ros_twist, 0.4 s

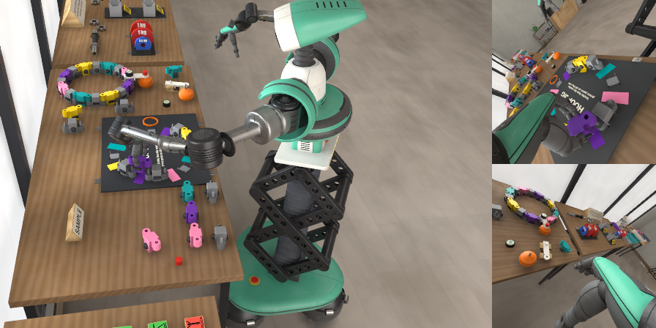R 445 -396 226, 0 1 -100, 93 -36 -1, 96, tips 15 -12 123, 21 106 124, 4 106 125, -13 107 122, -28 104 102. L 516 285 91, 1 0 -100, -12 99 0, 31, tips 15 -23 124, 23 -69 125, 6 -69 125, -10 -43 56, -22 -42 51. Base. Camera -190 1517 1187, 20 -76 -62, -95 -31 8

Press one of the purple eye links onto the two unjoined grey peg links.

right_twist: {linear: {x: 0.000, y: 0.000, z: 0.000}, angular: {x: 0.00, y: 0.00, z: 0.00}}
right_gripper: {position: 0.096}
right_thumb: {thumb_x: 0.000, thumb_y: 0.000, thumb_z: 0.000}
right_index: {index_x: 0.000, index_y: 0.000, index_z: 0.000}
right_middle: {middle_x: 0.000, middle_y: 0.000, middle_z: 0.000}
right_ring: {ring_x: 0.000, ring_y: 0.000, ring_z: 0.000}
right_little: {little_x: 0.000, little_y: 0.000, little_z: 0.000}
left_twist: {linear: {x: -0.002, y: -0.003, z: -0.018}, angular: {x: -0.02, y: -0.01, z: 0.00}}
left_gripper: {position: 0.016}
left_thumb: {thumb_x: 0.000, thumb_y: 0.000, thumb_z: 0.000}
left_index: {index_x: 0.000, index_y: 0.000, index_z: 0.000}
left_middle: {middle_x: 0.000, middle_y: 0.000, middle_z: 0.000}
left_ring: {ring_x: 0.000, ring_y: 0.000, ring_z: 0.000}
left_little: {little_x: 0.000, little_y: 0.000, little_z: 0.000}
cmd_vel: {linear: {x: 0.000, y: 0.000}, angular: {z: 0.000}}
